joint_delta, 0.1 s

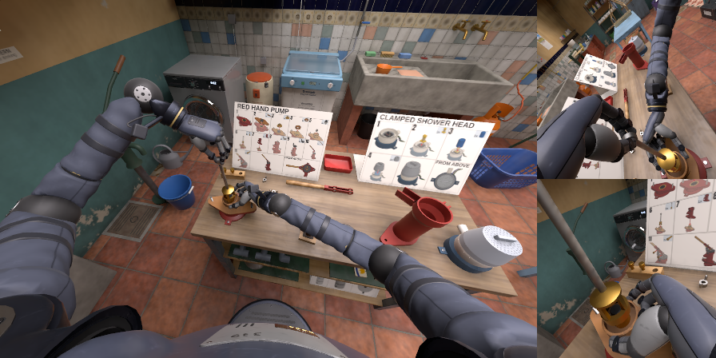R joints 36 12 -67 87 26 -29 81, 501 175 74, -12 81 -57, 99 15 0, 37, tips 15 12 124, 15 81 125, 6 45 62, -10 43 56, -22 42 51. L joints 56 48 -38 100 103 -85 -44, 499 183 281, 1 -15 -99, -7 99 -15, 0, tips 15 -40 124, 23 -55 125, 7 -55 125, -10 -43 56, -22 -41 51. Torso joints 790. Base. Head 5 50. Camera 127 6 647, 64 5 -76, 8 -100 0

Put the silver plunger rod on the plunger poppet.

R500500499498501500500485t500537491i505464490m500500500r500500500l500500500 L499500500500500501499499t501484494i498510496m499508496r500500500l500500500 B500500500 E501500
